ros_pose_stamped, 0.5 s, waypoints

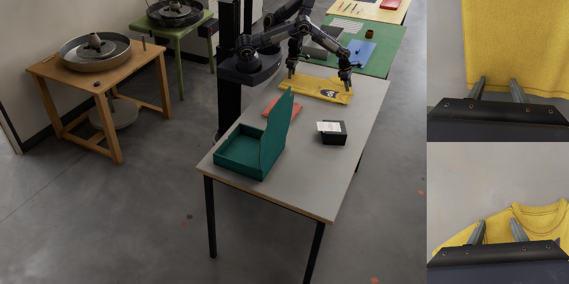R 641 70 25, 34 1 -94, 4 -100 0, 52. L 273 56 21, 0 0 -100, 4 -100 0, 52. Base. Camera 956 -1960 1221, -42 64 -65, 85 52 -4
right_pose: {position: {x: 0.6409, y: 0.0700, z: 0.0248}, orientation: {x: -0.985, y: -0.022, z: -0.173, w: 0.003}}
right_gripper: {position: 0.0519}
left_pose: {position: {x: 0.2732, y: 0.0562, z: 0.0207}, orientation: {x: -1.000, y: -0.018, z: 0.000, w: 0.001}}
left_gripper: {position: 0.0524}
base: {forward: 0.0000, left: 0.0000, turn_left: 0.000}

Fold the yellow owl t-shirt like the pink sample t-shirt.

right_pose: {position: {x: 0.6397, y: 0.0695, z: 0.0157}, orientation: {x: -0.985, y: -0.022, z: -0.174, w: 0.003}}
left_pose: {position: {x: 0.2738, y: 0.0565, z: 0.0123}, orientation: {x: -1.000, y: -0.018, z: -0.001, w: 0.000}}
